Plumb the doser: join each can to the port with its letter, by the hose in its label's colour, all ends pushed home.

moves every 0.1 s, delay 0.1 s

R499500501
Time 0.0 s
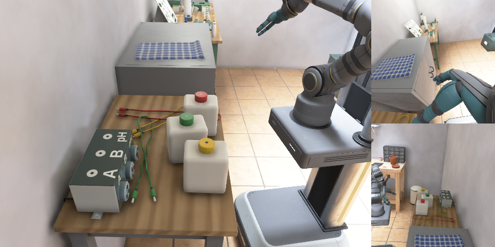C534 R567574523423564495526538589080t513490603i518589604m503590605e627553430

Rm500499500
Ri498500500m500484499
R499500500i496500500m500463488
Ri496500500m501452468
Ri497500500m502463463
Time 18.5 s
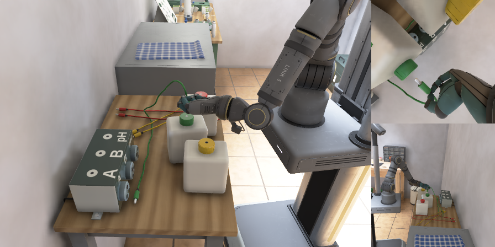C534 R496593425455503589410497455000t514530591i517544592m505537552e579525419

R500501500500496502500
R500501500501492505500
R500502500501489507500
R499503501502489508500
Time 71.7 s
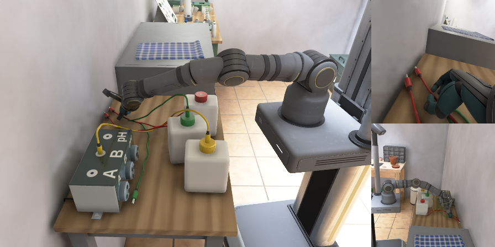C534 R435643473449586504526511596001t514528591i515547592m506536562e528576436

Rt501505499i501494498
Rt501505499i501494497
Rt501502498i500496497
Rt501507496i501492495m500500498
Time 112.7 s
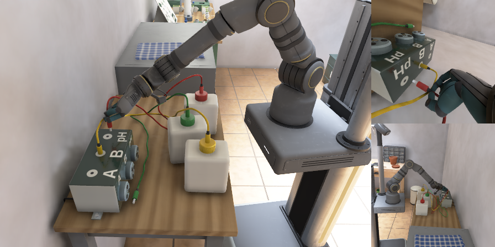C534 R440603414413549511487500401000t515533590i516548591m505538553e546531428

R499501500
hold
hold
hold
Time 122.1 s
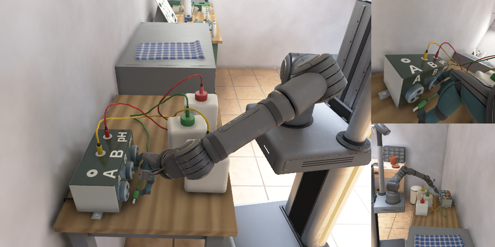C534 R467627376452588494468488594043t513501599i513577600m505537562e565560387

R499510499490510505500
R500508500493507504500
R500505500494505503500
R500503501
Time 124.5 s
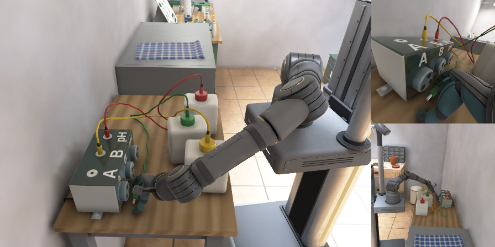C534 R462644376445583490481500598043t514501599i513577600m505537562e559573386

R521502493t497500501
R523502492t496499500
R524502493i498498500
R522502493t495499500
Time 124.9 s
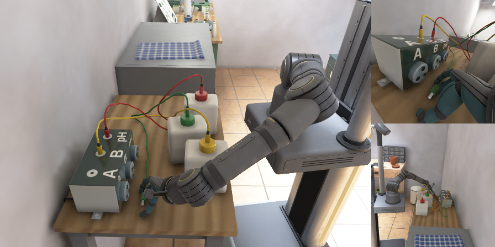C534 R469644373445583489481500598043t515502600i514579600m505537562e564572384

R518501494t496501498i498495497
R511494497t497504494i499494494
R503485499t498504494i500495494
R499475502t500503500i501497500
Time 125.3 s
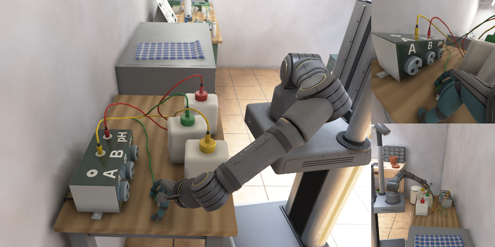C534 R475644370445583489481500598039t513503598i512574598m505537562e569570383

R499472502t501509500i501492500m500500498
R500480501t500501500i500498499m499500500
R500490500t500505499i500494498m500500499
Rt501508498i501492497m500500497
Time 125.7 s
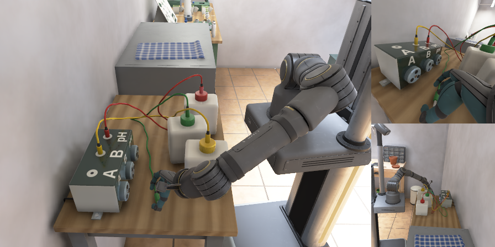C534 R475635371445583489481500598029t513510596i513567595m505537561e571565384

Rt500497498i500504500m500500501
hold
hold
R499499501502496497500t500498498i500500497
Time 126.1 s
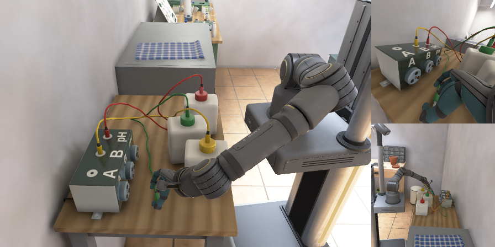C534 R475634370445583490481500598032t513509594i513570594m505536562e571564384

R499498501503492495500t501506497i501493497
R499497502504489492500t501512497i501489497
R499497502505488491500t501511498i501490499
R498496502505485489500t501510499i500495500
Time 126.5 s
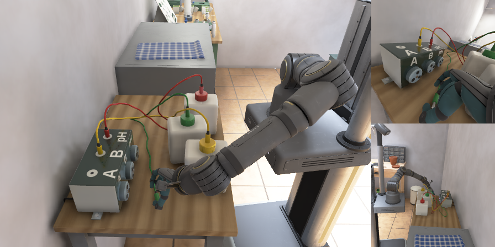C534 R475634370452587488472498596022t514515591i514563591m505536562e570561385

R498496502505483488500i500495500
R498496502504481487500t499496500i500499500
R498496502503481487500t500499499i501495498m500500498
R498496502502481487500t500498500i500498500m501500500
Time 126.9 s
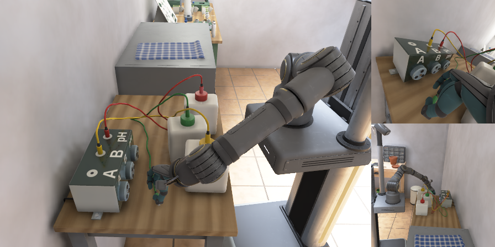C534 R475633371466593485455498589013t514521590i514558591m505536562e568556388

R498496503501480488500t501503500m500500501
R498496503500480488500t500501500m500500501
R498495503499479489500t500505498i501494498m500500499
R498495503498479489500t500501500i500499500m500501500
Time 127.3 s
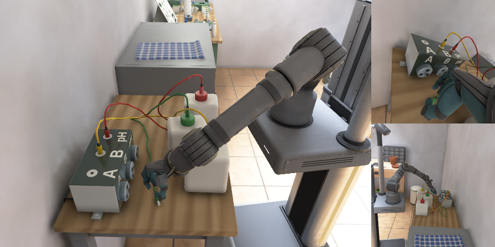C534 R475632371485597481434505575013t514521590i514556591m505536563e563548393

R498495503498479490500t500504499i500496499m500500499
R497496504497479491500t500500501i499503501m500500501
R498496504496479491500
R498496505495478492500
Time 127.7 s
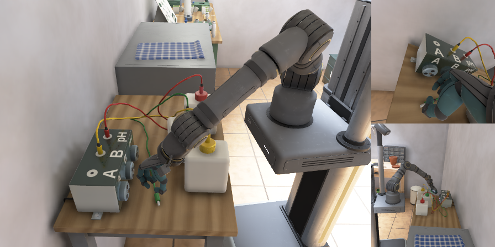C534 R475631372503597477418515556008t514524590i515553591m505537562e557542401

R498496505495478493500
R498496506495478494500
R498497506494478494500
R499497507494478495500
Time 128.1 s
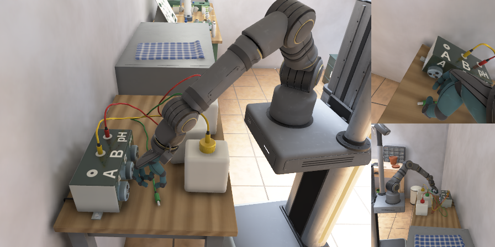C534 R475629373518595474408526531010t514523590i514556591m505536563e551537411

R499498507493478496500
R500498507493478497500
R501500508493477498500
R501500508493477499500
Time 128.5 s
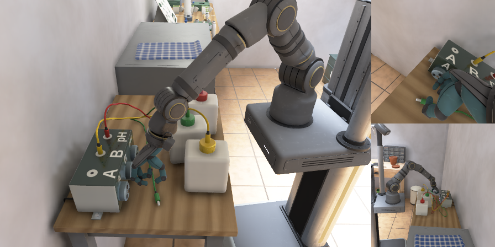C534 R475629375530592474405532503010t514523590i514556591m505536563e544535421

R502500508493477500500
R502501509493477501500
R502502510493477501500
R500502511493478502500
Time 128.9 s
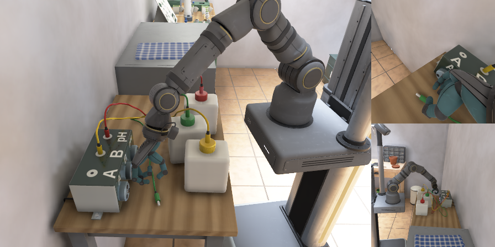C534 R476629378537590476409531474010t514523590i514556591m505536563e538536432

R499502511494478503500
R497504511494479504500
R496505510495480504500
R496507507496483504500
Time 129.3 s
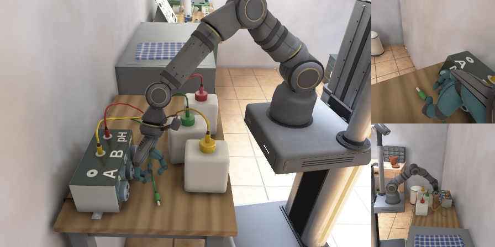C534 R476630382540589480419525448010t514523590i514556591m505536563e533539442

R497509505497485504500
R498509503497489503500
R499507501498492502500
hold
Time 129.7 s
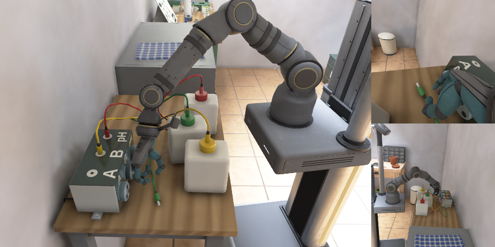C534 R475633384539590484429519432010t514523590i514556591m505536563e529544447

R500501500
hold
hold
R502506498
R504512496499501501500
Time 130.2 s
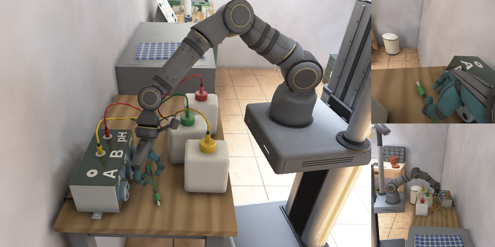C534 R475634384539591484431517429010t514523590i514556591m505536563e528545448

R504519495499502501500
R503522497499502501500
R501522498499502501500
R501519499
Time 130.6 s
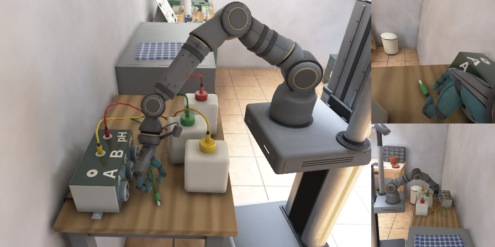C534 R476640382538591483430516430010t514523590i514556591m505536563e526548448

R500514500
R500510500
R500506501
Ri500501501
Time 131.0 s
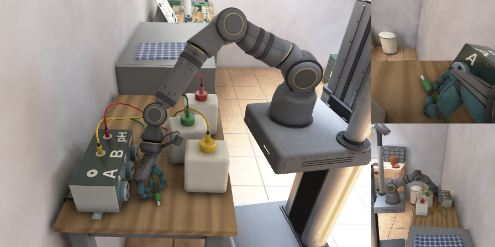C534 R476645382537591482429515431010t514523590i515555591m505536563e524551448

hold
Rt501502500i500499502
Rt501505500i500497501
Rt500505500
R501503501i500497501
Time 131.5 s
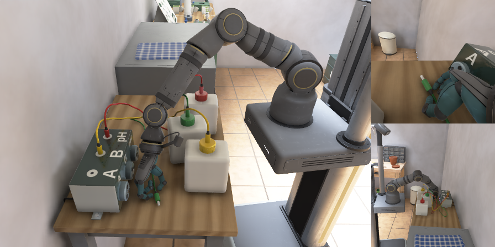C534 R476646382536591482429514431008t515524590i515554590m505536563e524551448

R501502501500500499500i500497501
R501502501t500501500i500497502
Rt500501500i500497501
Rt500503500i500497501
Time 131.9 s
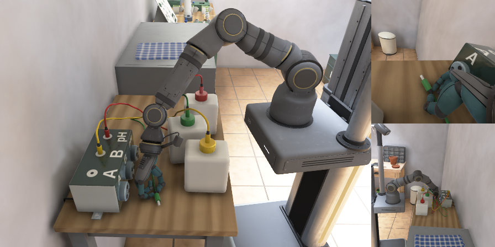C534 R476646382537591481429515431002t515528590i516550590m505536563e524551448

Rt500503500i500496501
Rt500504500
Rt500501499i500499500
Rt501507497i501495498m500500498
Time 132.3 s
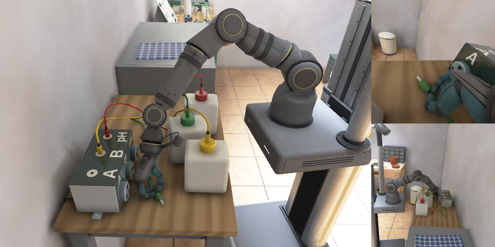C534 R476646382537591481429515431000t514530591i516546591m505536563e524551448

Rt502511494i502491495m500500497
Rt502512494i502490495
R501500500m500500497
R501494499m500500497
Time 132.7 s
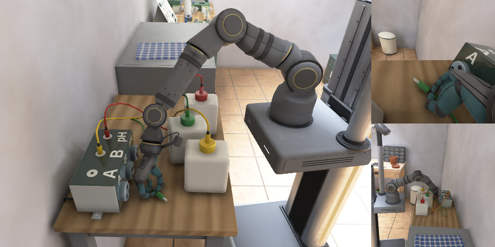C534 R476646382537591481429515431000t515532590i516546590m505537560e524551448

R500486498501500500500t502511494
R499474496501498504500t502510495i502492496m500500497
R499465494502496508500t501507497i501495498
R499464494503495511500t501505497i500496498m500500497
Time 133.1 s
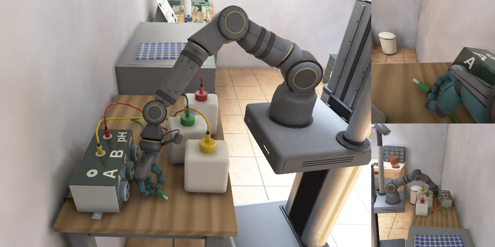C534 R476642381536592482429515431000t515532591i517545591m505537557e526549447

R499468494503496510500t500505497
R500479496502497506500m500500498
Rm500501498
hold
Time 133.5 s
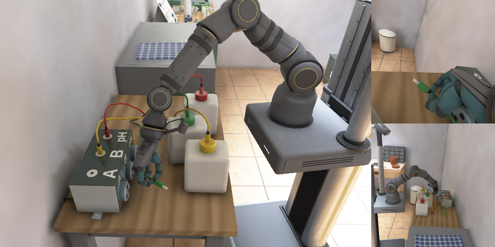C534 R475631379526596487432509428000t514531590i516546591m506537554e531541445

R500500501500500500500
hold
R500499501500500501500
R499497499501498503500
R499493496503496505500
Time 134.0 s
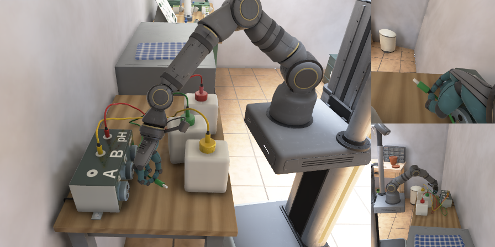C534 R475630379525596488432508427000t514531590i516546591m505538553e532540445

R497489495505493509500
R495485494507491512500
R493482495508489515500
R492481496508489517500
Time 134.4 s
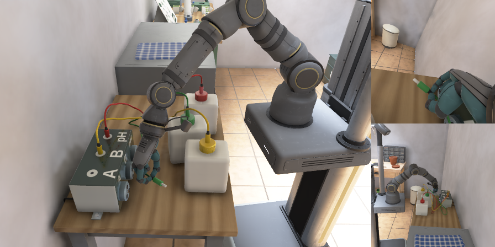C534 R474626378515599496438506422000t514531590i516546591m505538553e534538443

R490481498508489518500
R490482499507489519500
R488482499507489519500
R488483500507489520500
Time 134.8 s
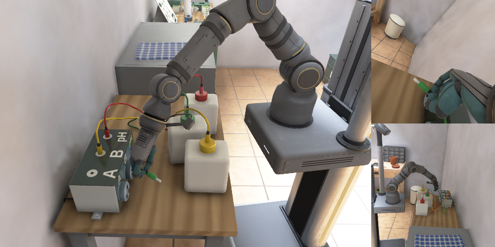C534 R470620377492599506449501414000t514531590i516546591m505538553e538534440

R487483500506490520500
R487484500506490520500
R485485501505491520500
R484486502505492521500
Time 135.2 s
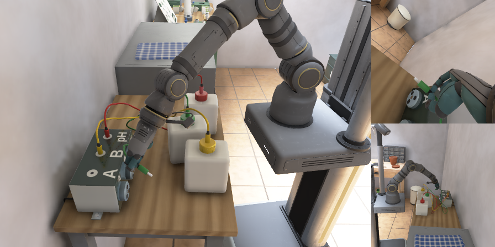C534 R464614377467594512460497408000t514531590i516546591m505538553e542531438

R484487501505492521500
R484487501505493521500
R483488501505493521500
R483489501504494522500
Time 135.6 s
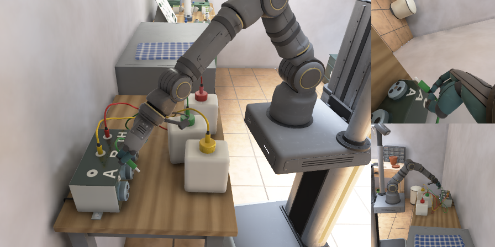C534 R458609377443581513470494405000t514531591i516546591m505538553e544530436

R482490501504494522500
R481491500504494522500
R480493500505495522500
R479494500505495522500
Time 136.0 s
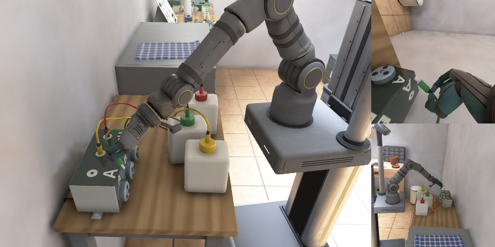C534 R450605377422562512480493402000t514531590i516546591m505538553e546530431

R479495499505496522500
R479496499504496522500
R479497498504497522500
R480498499504498521500
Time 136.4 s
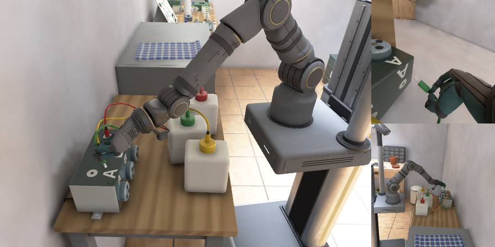C534 R442602377408538510486494401000t514531590i516546591m505538553e543533426

R484501500504498519500e487517492
R489503501504498516500
R495505502503499512500
R499505502502499508500
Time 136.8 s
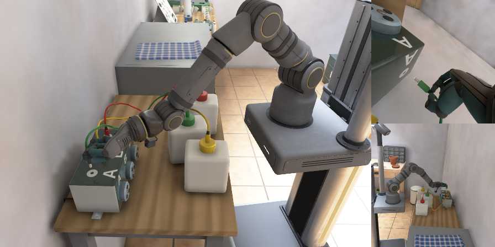C534 R437602376402516509490497401000t514531590i516546591m505538553e539539423

R501506502501500505500
R500504501
hold
hold
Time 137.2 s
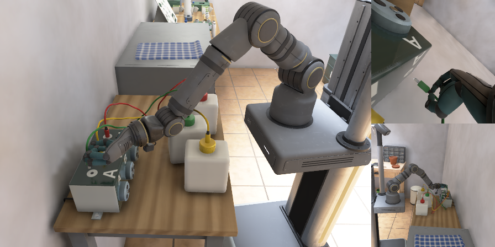C534 R437604377401509510490498400000t514531590i516546591m505538553e537542421

hold
R500502500501500496500
R500505500503500494500
R500506500504500493500
R500506500504500493500
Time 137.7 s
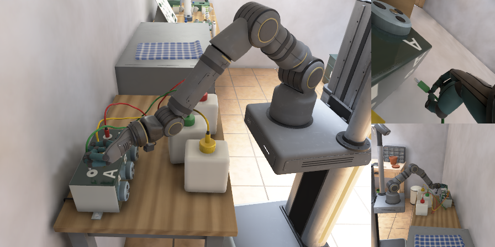C534 R437605376401513510490500400000t514531590i516546591m505538553e537542421

R500504500
hold
R500501501
hold
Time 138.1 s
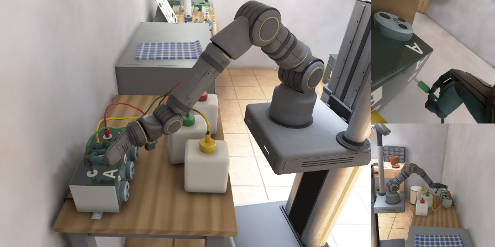C534 R437607376402519510490504401000t514531590i516546591m505538553e537541421

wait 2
R499500501501500499500
R499501501
R499503501
R499506501500500499500
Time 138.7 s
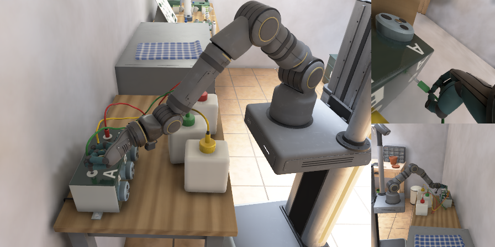C534 R437607376402519510490504401000t514531590i516546591m505538553e537541421

R499508501
R500509501
R500507501
R500506501t502507497i501494497
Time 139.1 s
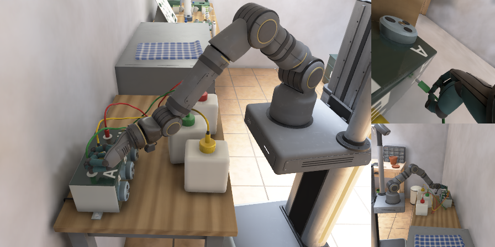C534 R436609376402520510490504401000t514531590i516546591m505538553e536543421

Rt502508496i501493496
R500504501t502509495i501492495
Rt503510495i502491495
Rt503512494i502489494
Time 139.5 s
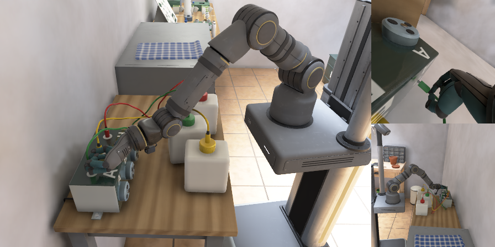C534 R436610376403520510490504401000t513532590i516546591m505538553e536543421

R500505501
R500509501
R499513502t503512493i502489493
R499515502
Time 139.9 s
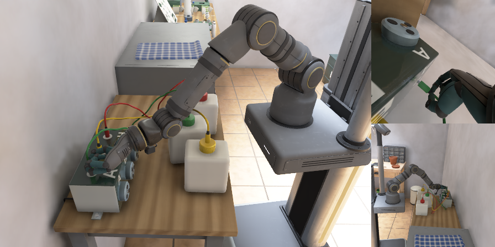C534 R436610376402519510490504401000t513532591i516546592m505538553e536543421

R499517503
R499519502
hold
hold
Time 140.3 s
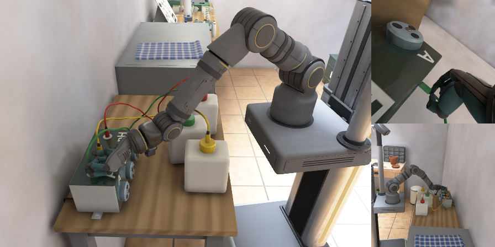C534 R436612376402519510490503401000t511532590i516546591m505538553e535545420

hold
R499505501
R500498501
R500495501t504507496i501493496m500500502
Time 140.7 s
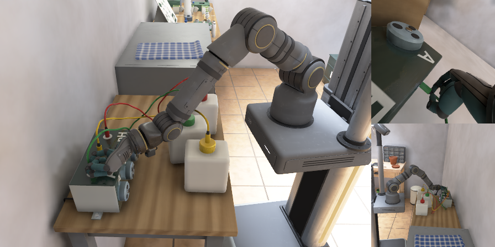C534 R436612376402520510490504401000t511532590i516546591m505538553e535545420

R500495501t504498499i500502499m500500505
Rt503491502i499509500m500499509
Rt502491502i499510500
Rt500492501
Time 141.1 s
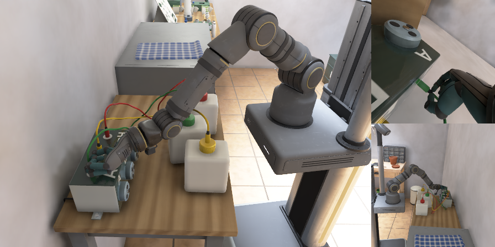C534 R436611376403520510490505401003t514528591i515551591m506537559e536544421

Rt500497499m500500502
Ri500501500
R501499500t500497499i500503500
R506496496501499499500t500497500
R511492491502499497500
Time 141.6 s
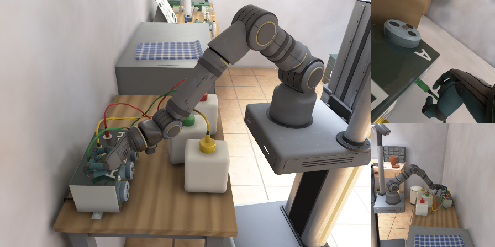C534 R437611376403520510490505401011t514523590i515556591m506536562e536543421

R515484485505498493500
R515475480508498490500
R515463475508498488500
R514454472507498490500
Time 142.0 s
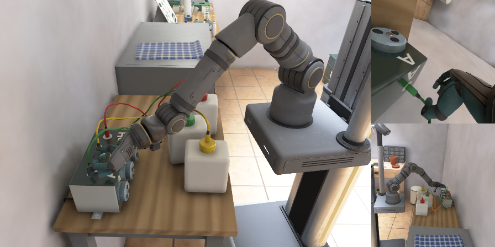C534 R441607371404526510493511401015t514520590i515559591m506536562e541539421

R513447472503499495500
R513446475499500501500
R515448482495502507500
R516453490492502511500
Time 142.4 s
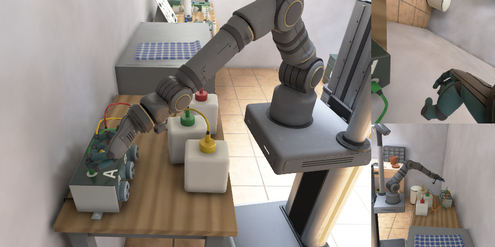C534 R446589361406533510495516401015t514520590i515559591m506536562e549532420

R513468497492502511500
R508484500493502509500
R503496501496502506500
R501499501498501503500
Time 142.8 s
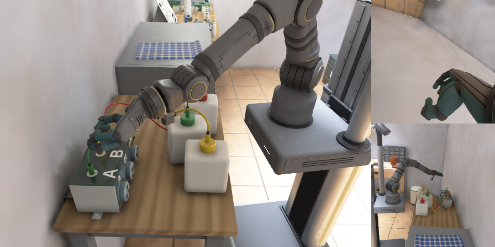C534 R451576358403522510492506401015t514520590i515559591m506536562e557528418

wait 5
R499500501
hold
hold
R499500502
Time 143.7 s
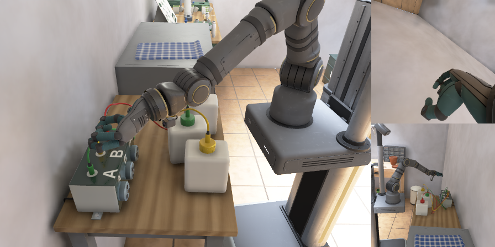C534 R451576358402520510491505401015t514520590i515559591m506536562e558529418

hold
hold
hold
hold
hold
